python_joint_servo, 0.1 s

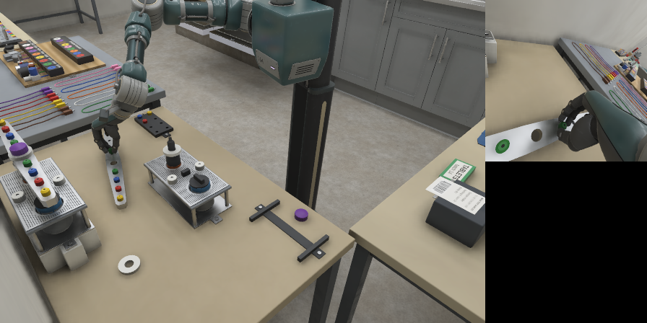R joints 99 15 -119 86 66 -81 125, 618 -42 837, 3 3 -100, 68 -73 0, 9, tips 15 33 124, 24 57 125, 6 57 125, -10 42 60, -21 40 54. Torso joints 624. Base. Camera 666 937 1458, -36 -71 -60, -89 46 -1
arm.servo_j([1.723, 0.267, -2.070, 1.501, 1.152, -1.417, 2.178])
arm.gripper.move(0.009)
arm.move_thumb(0.015, 0.033, 0.124)
arm.move_index(0.024, 0.057, 0.125)
arm.move_middle(0.006, 0.057, 0.125)
arm.move_ring(-0.010, 0.042, 0.060)
arm.move_little(-0.021, 0.040, 0.054)
torso.move(0.624)
base.move(0.000, 0.000, 0.000)

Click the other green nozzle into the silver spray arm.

arm.servo_j([1.722, 0.266, -2.070, 1.500, 1.152, -1.417, 2.177])
arm.gripper.move(0.000)
arm.move_thumb(0.015, 0.036, 0.123)
arm.move_index(0.024, 0.056, 0.125)
arm.move_middle(0.006, 0.055, 0.124)
arm.move_ring(-0.010, 0.042, 0.059)
arm.move_little(-0.021, 0.041, 0.054)
